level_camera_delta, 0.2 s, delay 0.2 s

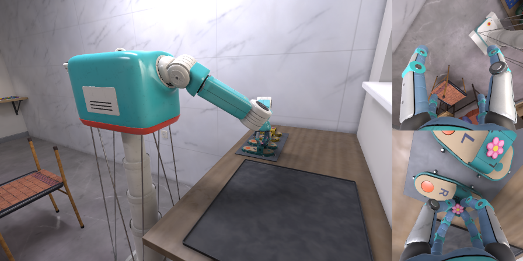R 332 439 1017, 1 100 0, 66 -1 -75, 19, tips 0 -15 123, 16 0 123, 0 17 123, -16 0 123. L -465 158 1364, 0 100 0, 87 0 -50, 126, tips 0 73 123, 73 0 123, 0 -73 123, -73 0 123. Base. Camera 509, -2 33 94, 100 5 0

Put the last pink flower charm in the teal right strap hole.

R500492500500500500508t500495500i504500500m500504500r496500500 L500500500 B500500500
